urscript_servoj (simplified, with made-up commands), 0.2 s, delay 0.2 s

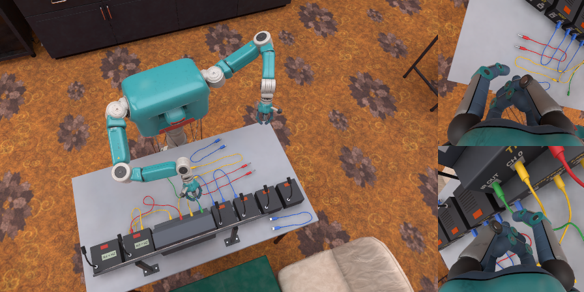R joints 71 30 -62 96 -134 87 71, 549 -69 154, 53 3 -85, -85 -6 -53, 0, tips 0 18 96, 12 0 123, 0 -16 68, -12 0 123. L joints 81 118 -72 129 -71 63 6, 361 415 293, 38 -17 -91, 82 -38 42, 0, tips 0 -18 95, 12 0 123, 0 16 67, -12 0 123. Torso joints 500. Base. Camera 1033 -185 1659, -42 21 -88, 42 91 1
right: servoj([1.2364, 0.5229, -1.0823, 1.6719, -2.3428, 1.5197, 1.2327])
right: rq_move(255)
right: set_thumb([0.000, 0.018, 0.096])
right: set_index([0.012, 0.000, 0.123])
right: set_middle([0.000, -0.016, 0.068])
right: set_ring([-0.012, 0.000, 0.123])
left: servoj([1.4216, 2.0537, -1.2543, 2.2539, -1.2336, 1.0976, 0.1026])
left: rq_move(255)
left: set_thumb([0.000, -0.018, 0.095])
left: set_index([0.012, 0.000, 0.123])
left: set_middle([0.000, 0.016, 0.067])
left: set_ring([-0.012, 0.000, 0.123])
set_torso([0.500])
set_base([0.000, 0.000, 0.0000])

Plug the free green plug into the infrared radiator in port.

right: servoj([1.1475, 0.7676, -1.0496, 1.8896, -2.0856, 1.2337, 0.6348])
right: set_thumb([0.000, 0.023, 0.085])
right: set_middle([0.000, -0.016, 0.075])
left: set_thumb([0.000, -0.024, 0.084])
left: set_middle([0.000, 0.016, 0.075])
set_base([0.000, 0.000, -0.0002])
